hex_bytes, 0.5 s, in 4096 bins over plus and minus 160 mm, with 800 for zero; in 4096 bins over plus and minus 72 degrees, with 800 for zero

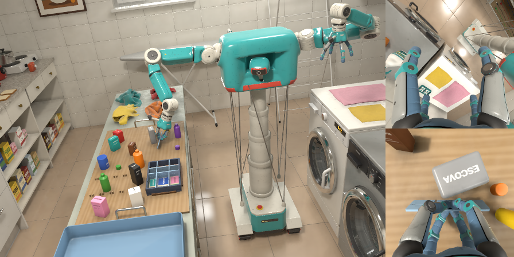R -301 952 1696, -41 91 2, 68 29 67, 2, tips 0 -8 122, 8 0 122, 0 8 122, -8 0 122. L 639 574 1648, 0 100 0, -100 0 -5, 126, tips 0 73 123, 73 0 123, 0 -73 123, -73 0 123. Base. Camera 996, -6 47 88, 99 12 0

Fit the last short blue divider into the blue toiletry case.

9386AD409800800800FFF8008008008008008008007FF7F2800800800800800800800800800000800800800800800800800800800800800800800800800
